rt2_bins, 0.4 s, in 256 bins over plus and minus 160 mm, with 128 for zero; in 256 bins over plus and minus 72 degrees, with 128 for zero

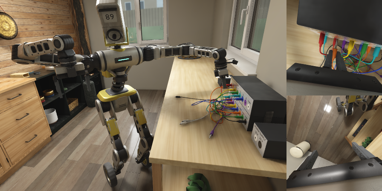R 314 -344 260, 0 0 -100, 0 100 0, 110. L 484 508 126, 17 17 -97, 72 -70 1, 12. Base. Camera 1064 -433 507, -80 47 -38, 53 85 -6

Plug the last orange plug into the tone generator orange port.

0 128 128 128 128 128 128 0 132 133 128 128 128 128 255 128 128 128
